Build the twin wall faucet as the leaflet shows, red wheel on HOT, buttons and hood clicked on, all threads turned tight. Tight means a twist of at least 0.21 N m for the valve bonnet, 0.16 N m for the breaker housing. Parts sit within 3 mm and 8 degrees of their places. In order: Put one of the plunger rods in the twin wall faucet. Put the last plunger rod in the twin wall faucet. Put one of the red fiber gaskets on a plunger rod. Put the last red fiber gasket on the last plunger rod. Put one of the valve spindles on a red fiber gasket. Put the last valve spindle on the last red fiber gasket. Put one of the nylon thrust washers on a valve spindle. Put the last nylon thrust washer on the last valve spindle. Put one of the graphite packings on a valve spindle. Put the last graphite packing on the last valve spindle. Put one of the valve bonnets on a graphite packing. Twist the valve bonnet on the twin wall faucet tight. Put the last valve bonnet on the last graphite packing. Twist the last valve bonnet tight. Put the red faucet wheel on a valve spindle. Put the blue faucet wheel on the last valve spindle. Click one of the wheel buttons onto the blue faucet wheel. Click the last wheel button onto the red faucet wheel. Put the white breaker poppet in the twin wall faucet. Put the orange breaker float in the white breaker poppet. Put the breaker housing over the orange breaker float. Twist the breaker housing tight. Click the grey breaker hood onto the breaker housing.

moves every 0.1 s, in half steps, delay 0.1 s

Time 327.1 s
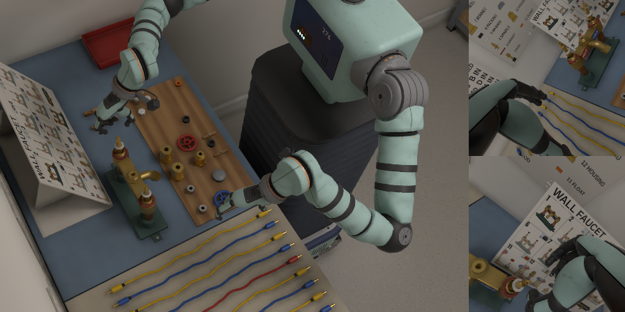C559 R460802443516599502408516465034t514510601i514573603m504540583e484775522 L534803393500600500598500518080t513510603i518411604m503410605e617799382

Rt498484500i502511499m501537513
Ri503504499m501523502
hold
hold
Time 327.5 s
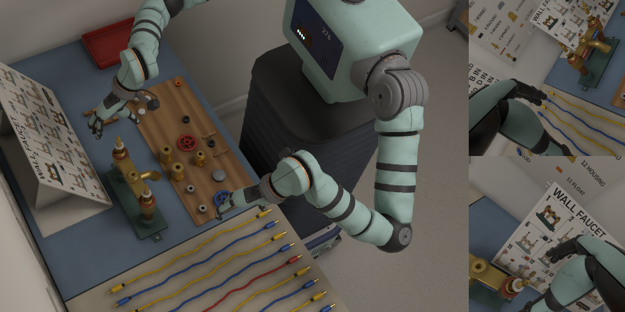C559 R460802443516599502408516465080t513490603i519587605m505587605e484775522 L534803393500600500598500518080t513510603i518411604m503410605e617799382

R501498504t500501501i501500500m501500500
R508496513500498500500t500511501i500495500m500493500
R519496523500494502500t500516501i500490500m500488500
R532506540497490504500m500488500
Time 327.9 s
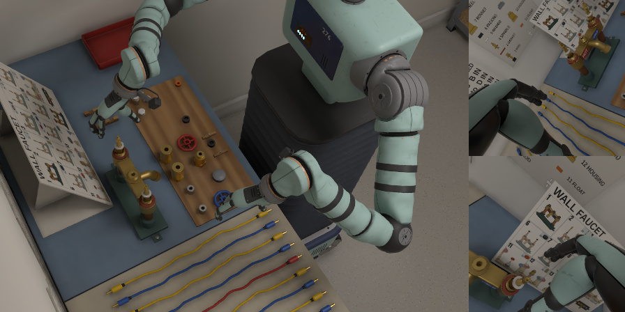C559 R462802444516599502408516464075t513496605i520582606m506585605e484776523 L534803393500600500598500518080t513510603i518411604m503410605e617799382

R545518558497488504500t500511500i500495499m500488500
R552536567499484504500t500512500i500493499m500488500
R554554567499480504500t500510500i500490500m500488500
R554566565499480504500t500504500i500490500m500495500
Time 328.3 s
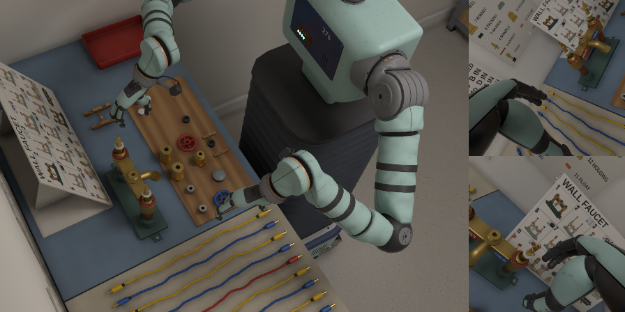C559 R471809457511599502412511454047t513511605i520572606m505570605e484782536 L534803393500600500598500518080t513510603i518411604m503410605e617799382

R554572565499480504500t500503500i500496500m500495500
R553572563497480504500t500499500i500499500m500499500
R553572563497482504500t500502499i500499499m500497499
R553572563499482504500t500501500i500497500m500498500
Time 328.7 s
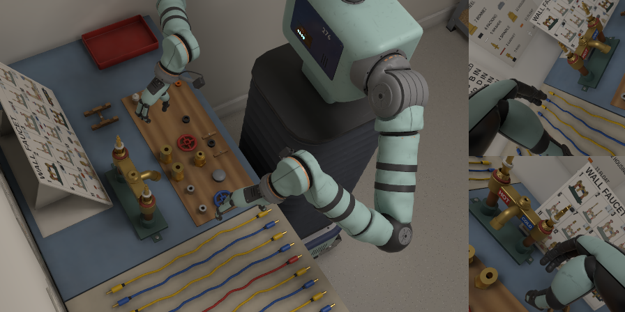C559 R483825471507600501420507441038t513514605i520566606m505564605e490794555 L534803393500600500598500518080t513510603i518411604m503410605e617799382

R553572563499480504500t500503500i500498500m500498500
R551572563497480506500i500498500
R549570560497482506500t500501500
R544566552499484504500t500499500
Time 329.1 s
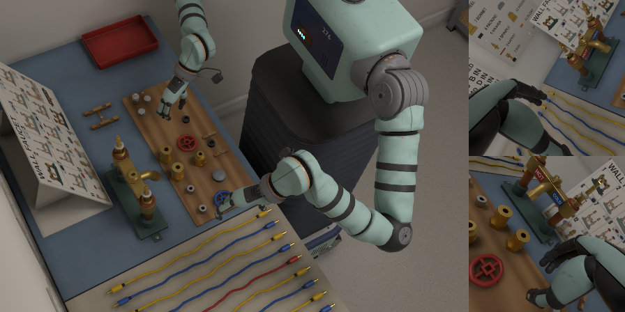C559 R494841484503600501429502430033t513517604i520563605m505562605e500800573 L534803393500600500598500518080t513510603i518411604m503410605e617799382

R536560542499486504500t500499500m500501500
R524544528497490504500
R514528514500494502500
R505514507
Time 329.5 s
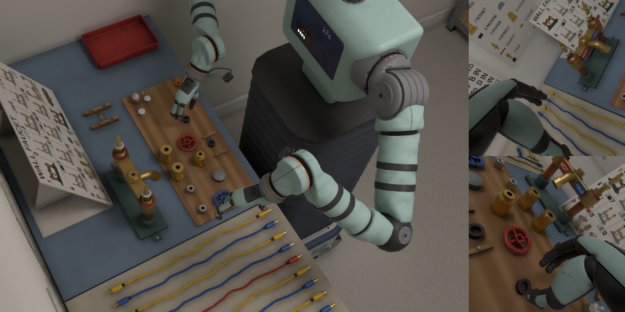C559 R500853492500600500436500423034t513516604i520563605m505563605e508802584 L534803393500600500598500518080t513510603i518411604m503410605e617799382

R502502502
hold
hold
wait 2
R502496498
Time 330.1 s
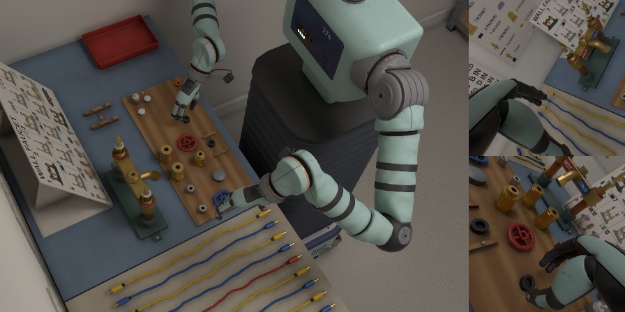C559 R500855493500600500436500423034t513516604i520563605m505563605e509802585 L534803393500600500598500518080t513510603i518411604m503410605e617799382

hold
R500498500
hold
hold
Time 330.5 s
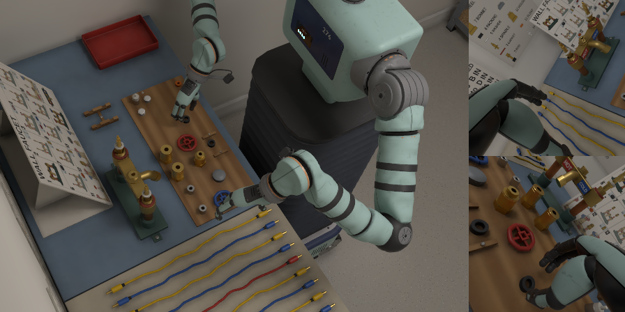C559 R500855492500600500436500423034t513516604i520563605m505563605e509802584 L534803393500600500598500518080t513510603i518411604m503410605e617799382

R502506502
R504514503498500500500
R504522501
R502526500
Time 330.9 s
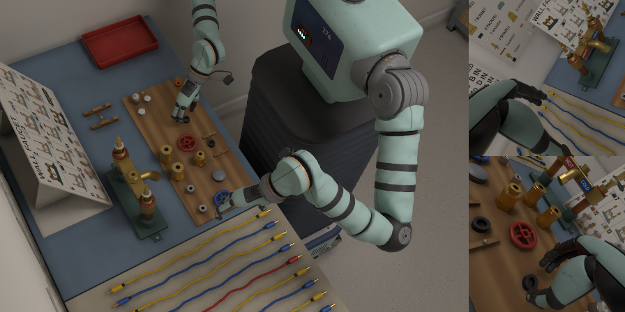C559 R500857492500600499436500423034t513516604i520563605m505563605e510803585 L534803393500600500598500518080t513510603i518411604m503410605e617799382

R502522502
R502514502
hold
hold
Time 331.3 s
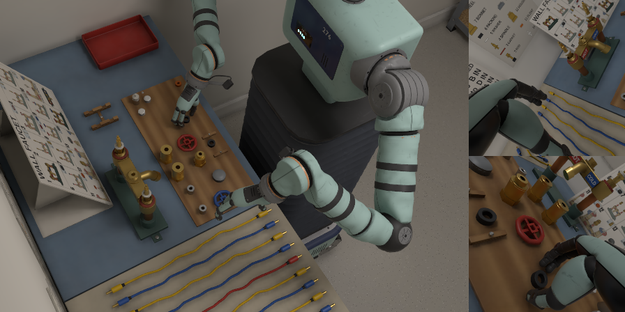C559 R501861492500600499436500423034t512516604i520563605m505563605e511805584 L534803393500600500598500518080t513510603i518411604m503410605e617799382

Rt500503500i500498500m500497500
R500502502t500505500i500495500m500495500
Rm500495500
Ri500495500m500495500
Rt500505500i500495500m500495500
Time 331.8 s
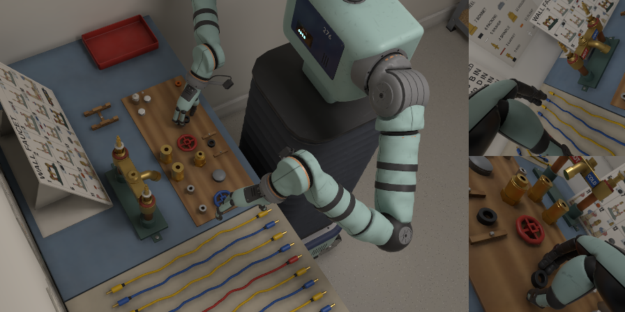C559 R501861493500600500436500423028t512517605i519558605m505558605e511804584 L534803393500600500598500518080t513510603i518411604m503410605e617799382

Rt500505500i500495500m500495500
Rt500506500i500495500m500495500
Rt500507500i500495500m500495500
Rt500508500i500495500m500495500
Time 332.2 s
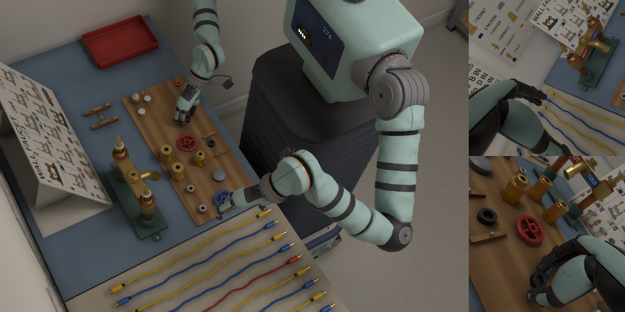C559 R501861493500600500436500423022t512518605i520552605m505552605e511804584 L534803393500600500598500518080t513510603i518411604m503410605e617799382

Rt500509499i500495500m500495500
Rt501511499i500495500m500495500
Rt501509498i500499499m500499499
Rt501513497i500498498m500498498
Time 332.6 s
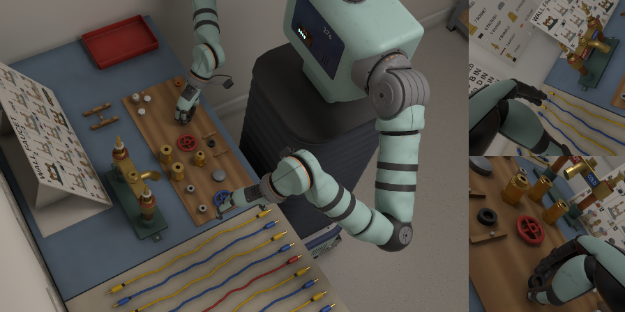C559 R501861493500600500436500423017t512518606i520548606m506548606e511804584 L534803393500600500598500518080t513510603i518411604m503410605e617799382

Rt501518496i499496498m499496497
R500500500t501519495i499494498m499494497
R500494500
R498482498t501516496
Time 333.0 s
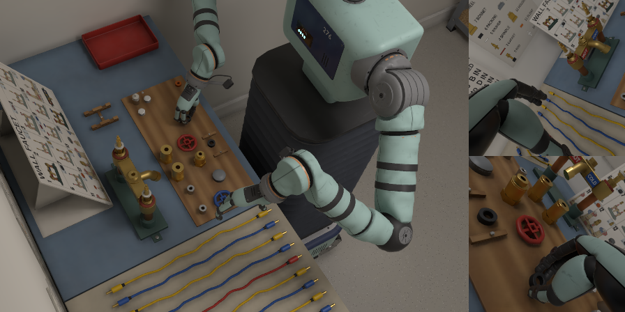C559 R501861493500600500436500423015t512521605i520549605m505549605e511804584 L534803393500600500598500518080t513510603i518411604m503410605e617799382

R493462493
R486448484i498493497e470482487
R474438470
R463428456
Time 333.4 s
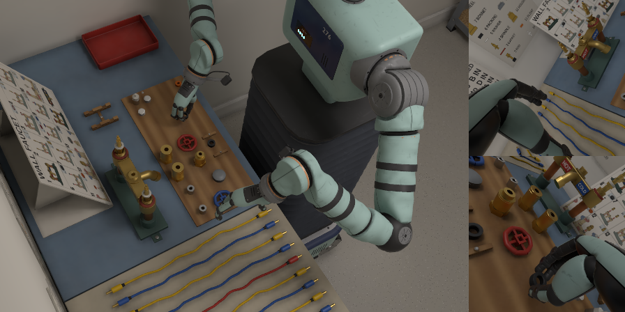C559 R498853490500600499436499423015t512522605i520549605m505549605e508802583 L534803393500600500598500518080t513510603i518411604m503410605e617799382

R458424447
R456424444
R454424444
R454424444
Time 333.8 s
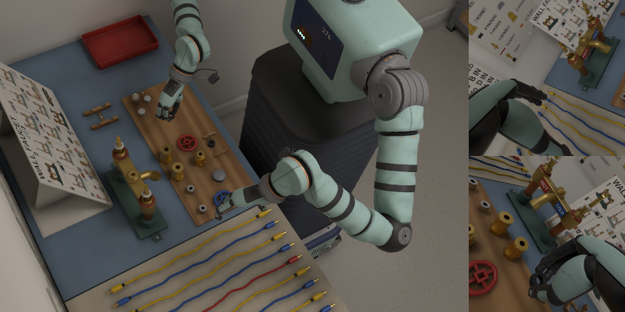C559 R488837477500600500436500423015t512522605i520549605m505549605e497798572 L534803393500600500598500518080t513510603i518411604m503410605e617799382

R454424444
R454424444
R454424444
R454424444
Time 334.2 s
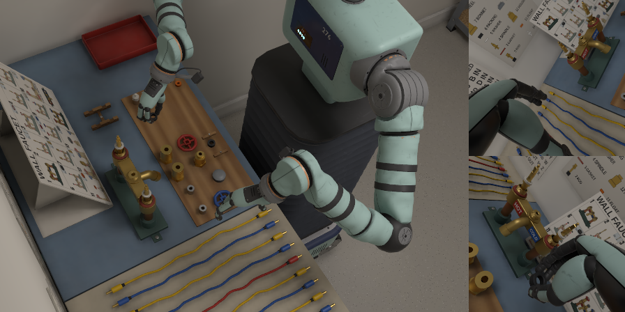C559 R478820464500600500436500423015t512522605i520549605m505549605e488790558 L534803393500600500598500518080t513510603i518411604m503410605e617799382

R453428442
R451438440
R453460442
R458484449
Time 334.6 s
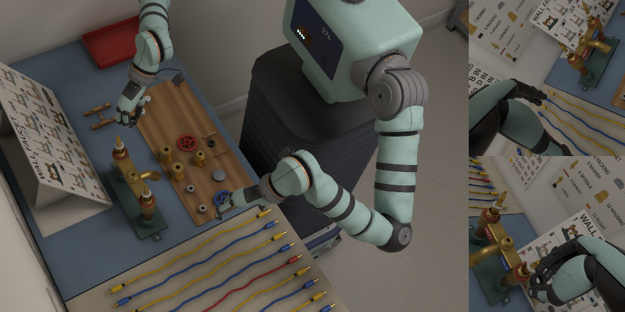C559 R467806451501600500436500423015t512522605i520549605m505549605e483781543 L534803393500600500598500518080t513510603i518411604m503410605e617799382

R469500465
R481506481
R491506493
hold
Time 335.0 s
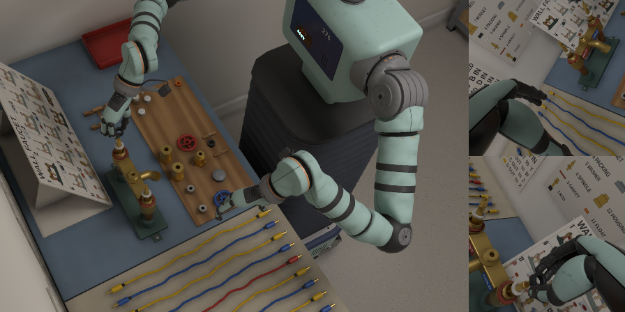C559 R461807443500600500436500423015t512522605i520549605m505549605e483779534 L534803393500600500598500518080t513510603i518411604m503410605e617799382

hold
hold
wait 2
R501496504
hold
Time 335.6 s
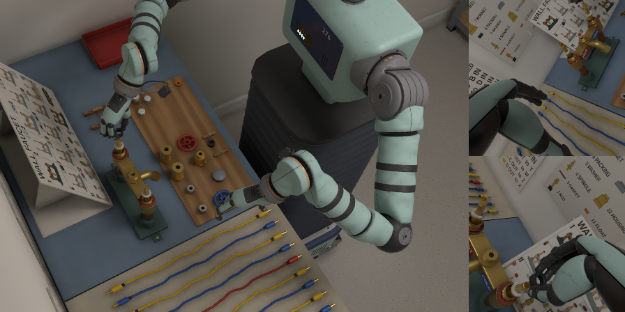C559 R461807443500600499436500423015t512522605i520549605m505549605e483779534 L534803393500600500598500518080t513510603i518411604m503410605e617799382

hold
hold
R500502500502500500500
R498508498504500503500
R498514500504500503500
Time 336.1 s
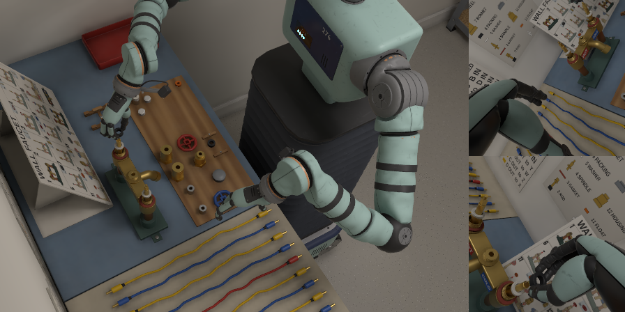C559 R460807443500600500436500423015t512522605i520549605m505549605e483779534 L534803393500600500598500518080t513510603i518411604m503410605e617799382

R500520500
R502524502
R502526502
R502524502
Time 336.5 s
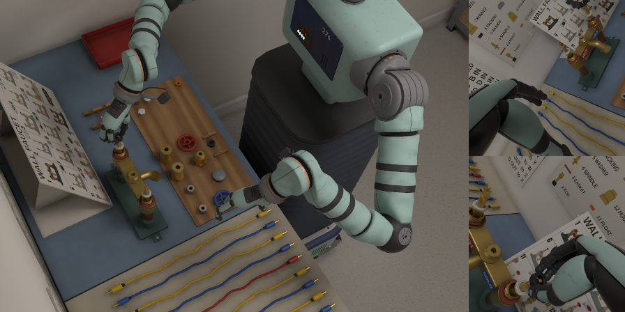C559 R460812443499600502436501423015t512522605i520549605m505549605e484781533 L534803393500600500598500518080t513510603i518411604m503410605e617799382

R502522502t500515496
R502520500
R502516502
R502508502
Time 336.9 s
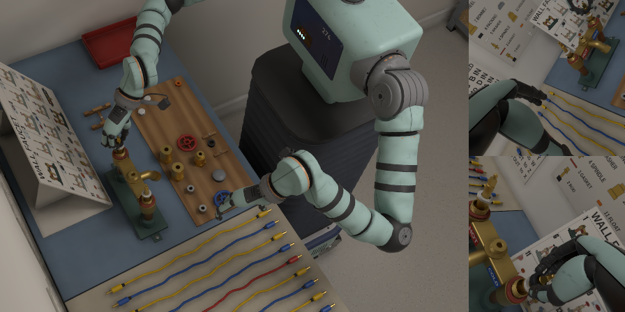C559 R460818442499600502436501423015t512522605i520549605m505549605e485784533 L534803393500600500598500518080t513510603i518411604m503410605e617799382

hold
hold
Rt501511498i499494499m500495498
Rt500504499i500498499m500498499
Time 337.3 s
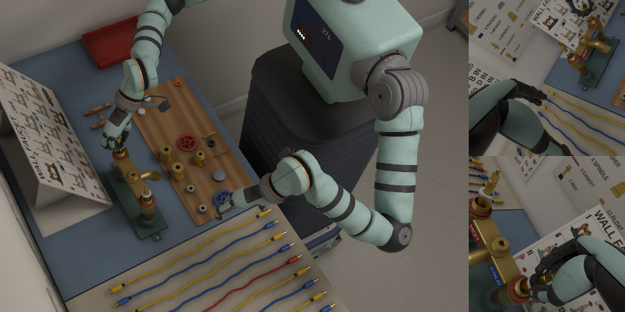C559 R460819442499600502436501423015t512522605i520549605m505549605e485784533 L534803393500600500598500518080t513510603i518411604m503410605e617799382

Rt500499500i500501500m500501500
Rt500499500
Rt500499500i500502500m500502500
Rt500498500i500503500m500503500
Rt500495500i500508500m500508500
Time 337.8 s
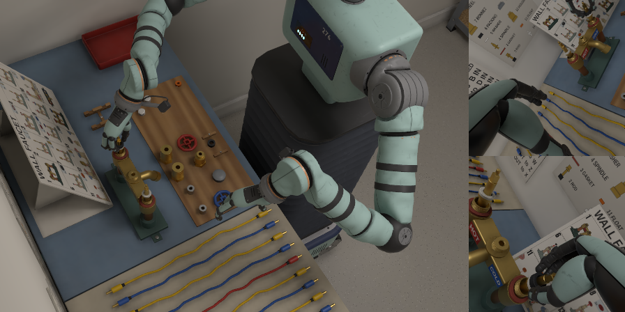C559 R460819442499600502436501423019t511519605i520551605m505551605e485784533 L534803393500600500598500518080t513510603i518411604m503410605e617799382

Rt501493499i500511500m500511500
Rt501497499
hold
Rt501501500i500502500
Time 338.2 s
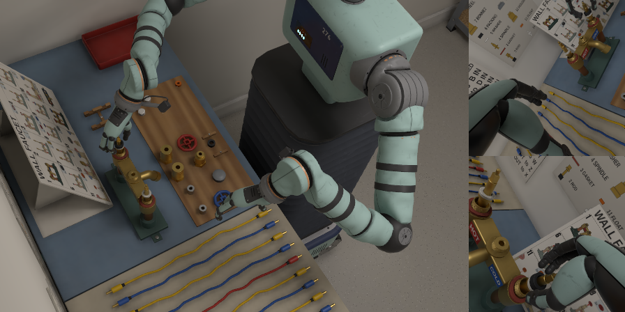C559 R460819442499600502436501423034t512514604i520561605m505561605e485784533 L534803393500600500598500518080t513510603i518411604m503410605e617799382

Rt501501500
hold
R502488502t500501500
R502474502
R502454502m501500500
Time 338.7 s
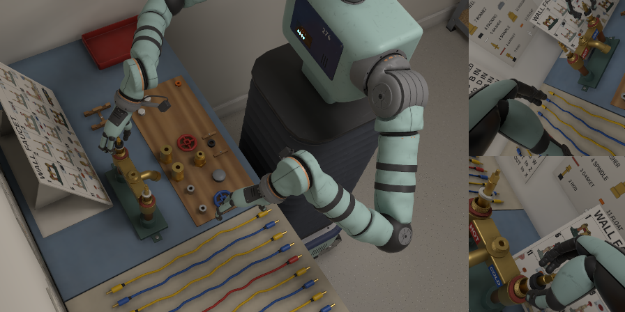C559 R460819442499600502436501423035t513515604i520563605m505563605e485784533 L534803393500600500598500518080t513510603i518411604m503410605e617799382

R505438507
R532440517
R560458532
R573498540
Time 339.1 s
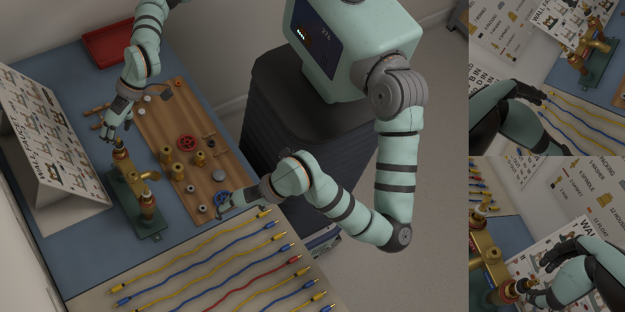C559 R463807444499600501436500423034t513516604i520563605m506563605e483779534 L534803393500600500598500518080t513510603i518411604m503410605e617799382

R576534542
R575552538
R571562538500500498500
R569564535
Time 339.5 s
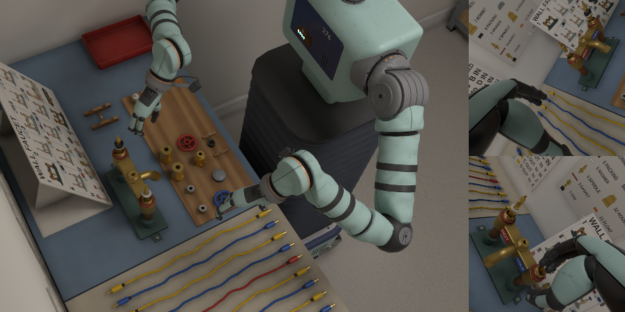C559 R479812452498600501436500423034t513516604i520563605m506563605e484785542 L534803393500600500598500518080t513510603i518411604m503410605e617799382

R571562536
R571560538500498498500
R569562537
R569562535498500498500
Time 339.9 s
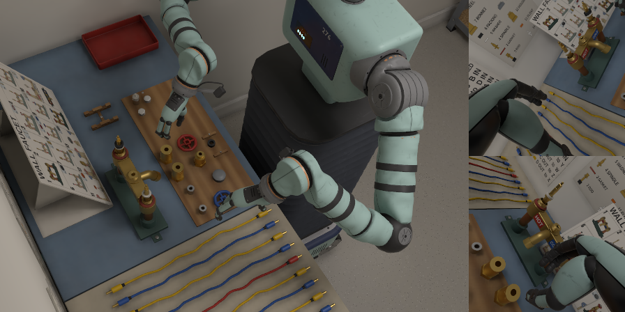C559 R494827460499600501436500423034t513516604i520563605m506563605e490795549 L534803393500600500598500518080t513510603i518411604m503410605e617799382

R569560535
R569562535
R565562535e538536526
R554558529e533526523
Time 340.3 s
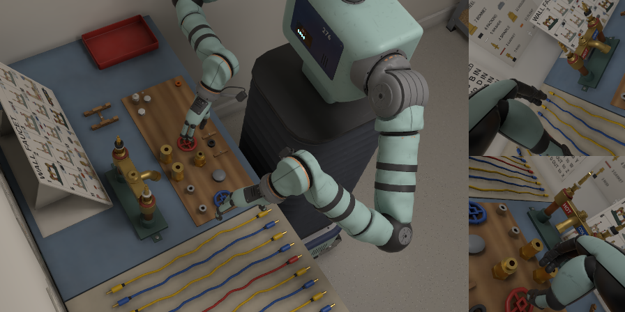C559 R509841468500600500436500423034t513516604i520563605m506563605e499806556 L534803393500600500598500518080t513510603i518411604m503410605e617799382

R543550523e527522519
R528536515
R515524508
R507510505
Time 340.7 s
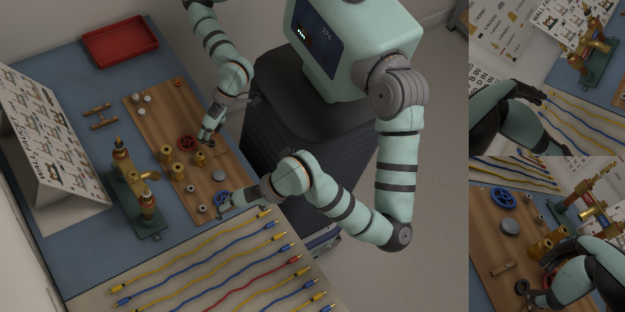C559 R519853473500600500436500423034t513516604i520563605m506563605e505811560 L534803393500600500598500518080t513510603i518411604m503410605e617799382

hold
hold
R498506502
R498516502498500500500
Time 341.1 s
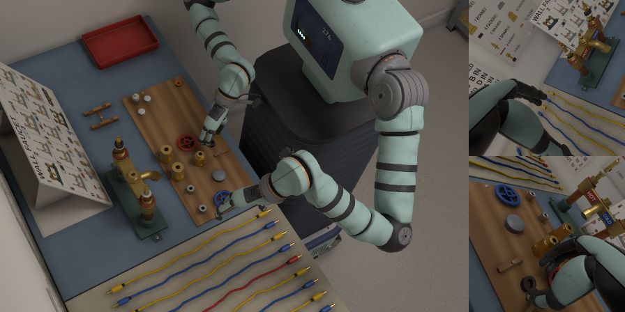C559 R520854473500600500437500423034t513516604i520563605m506563605e506811561 L534803393500600500598500518080t513510603i518411604m503410605e617799382

R500522502
R500526502
R500522502
R502514502
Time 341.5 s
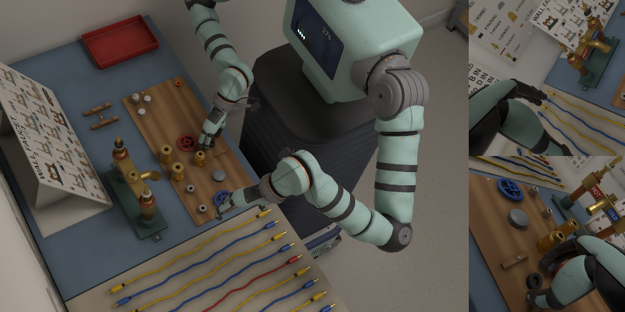C559 R519859473500600500436500423034t513516604i520563605m506563605e507812561 L534803393500600500598500518080t513510603i518411604m503410605e617799382

R500506502
hold
hold
Rt500502500i500498500m500497500
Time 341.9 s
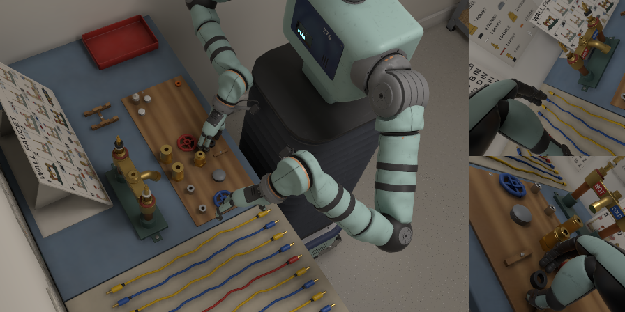C559 R519861473500600500437500423034t513516604i520563605m506562605e507812561 L534803393500600500598500518080t513510603i518411604m503410605e617799382

Rt500505500i500495500m500495500
hold
Ri500495500m500495500
Rt500505500i500495500m500495500
Rt500505500i500495500m500495500
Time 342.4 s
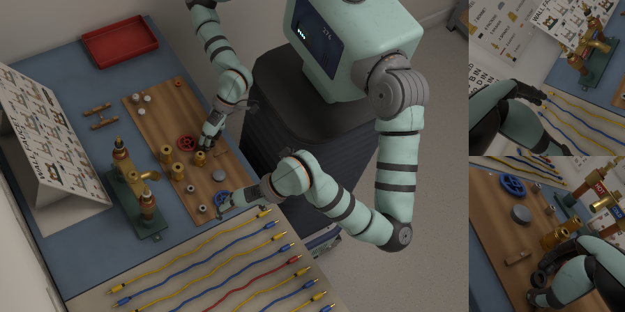C559 R519861473500600500437500423028t513517605i520558605m506557605e507812561 L534803393500600500598500518080t513510603i518411604m503410605e617799382

Rt500506500i500495500m500495500
Rt500506500i500495500m500495500
Rt500507500i500495500m500495500
Rt500509499i500495500m500495500
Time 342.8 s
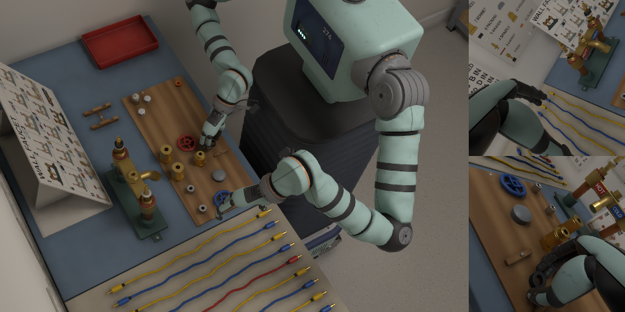C559 R519861473501600500437500423021t513518605i520551605m506551605e507812561 L534803393500600500598500518080t513510603i518411604m503410605e617799382

Rt500510499i500495500m500495500
Rt500507498i500499499m499499499
R500502502t501512497i499497498m499498498
Rt501516496i498495498m499496497
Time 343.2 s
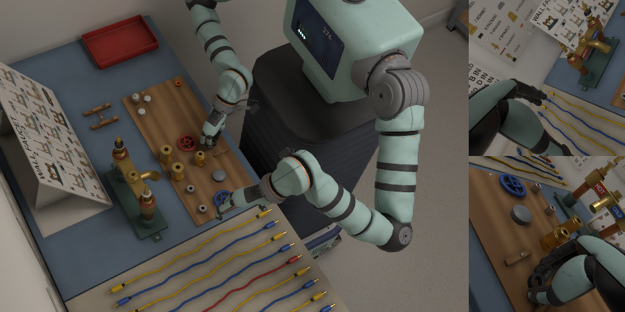C559 R519861473500600500437500423017t513518605i521548605m505548605e507812561 L534803393500600500598500518080t513510603i518411604m503410605e617799382

R500500502t501518496m500495498
R500492500t501516496i499493498m500495498
R500482500
R496462497500500500500m500494497e487490494
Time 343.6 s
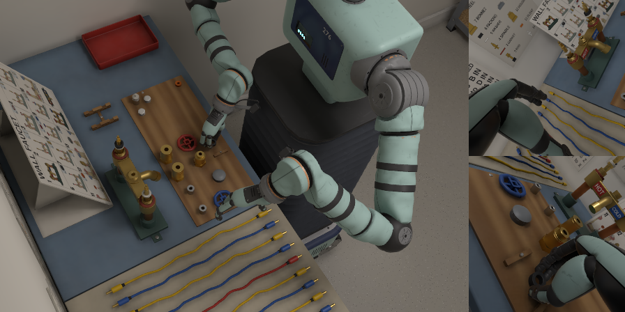C559 R519860473500600500437500423015t512521605i520549606m505548605e507812561 L534803393500600500598500518080t513510603i518411604m503410605e617799382

R493446491500498500500t501512497e480486487
R485432477500496500500t501510498i498494498m500495498e476484474
R477420464500496500500e470480459
R467420450500496500500e464474446
